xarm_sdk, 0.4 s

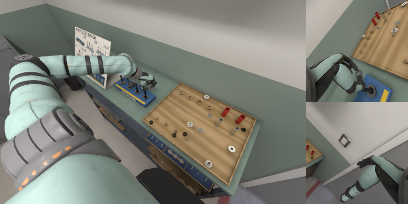R 405 -351 507, 0 0 -100, 100 0 0, 81, tips 13 -10 103, 18 89 104, 3 90 105. L 431 393 114, 0 0 -100, -91 41 0, 9, tips 15 -23 91, 15 -53 92, 6 -36 55. Base. Head 40 47. Camera 98 52 582, 45 44 -77, 64 -76 -6
right.set_servo_cartesian([405.3, -350.7, 507.3, -179.8, -0.1, 90.0])
right.set_gripper_position(850)
right.move_thumb(12.6, -10.4, 103.3)
right.move_index(17.8, 89.0, 104.3)
right.move_middle(3.4, 89.6, 105.3)
left.set_servo_cartesian([430.5, 393.1, 113.7, -180.0, -0.3, -114.1])
left.set_gripper_position(95)
left.move_thumb(14.8, -23.3, 90.7)
left.move_index(15.1, -53.4, 91.6)
left.move_middle(5.6, -36.3, 54.8)
base.move(0.0, 0.0, 0.0)
head.move(40.2, 46.9)

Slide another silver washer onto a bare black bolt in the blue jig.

right.set_servo_cartesian([405.4, -350.7, 507.4, -179.8, -0.2, 90.0])
left.set_servo_cartesian([429.4, 474.0, 124.5, -180.1, 0.2, -105.1])
left.set_gripper_position(0)
left.move_thumb(15.1, -27.3, 88.8)
left.move_index(15.8, -48.8, 89.5)
left.move_middle(5.5, -36.4, 54.7)
base.move(0.1, -0.2, 0.0)
